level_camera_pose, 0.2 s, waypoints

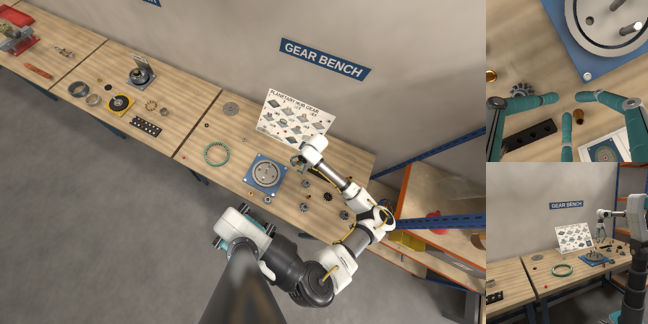R 320 1009 360, -1 100 0, -5 0 100, 27, tips 0 -20 199, 18 10 199, -17 10 199. Base. Camera 1124, 0 93 36, 100 0 0
R580752340499600500495500600027t500500500i500500500m500500500 B500500500

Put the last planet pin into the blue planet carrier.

R598753337500600500495500600027m501500500
